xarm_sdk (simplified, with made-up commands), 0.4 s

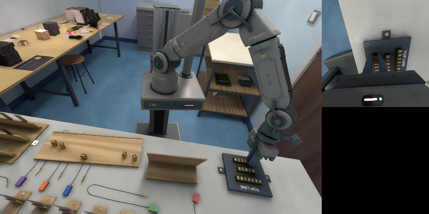R 502 320 841, 12 -2 -99, 97 -21 12, 16. Base. Camera 793 -91 1381, -74 8 -66, 5 100 6
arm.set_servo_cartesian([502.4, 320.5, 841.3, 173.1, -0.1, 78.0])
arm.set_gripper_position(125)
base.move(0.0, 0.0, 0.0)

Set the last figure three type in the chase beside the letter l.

arm.set_servo_cartesian([504.8, 317.0, 832.4, 180.1, -0.2, 78.0])
arm.set_gripper_position(2)
base.move(-0.1, 0.0, 0.0)
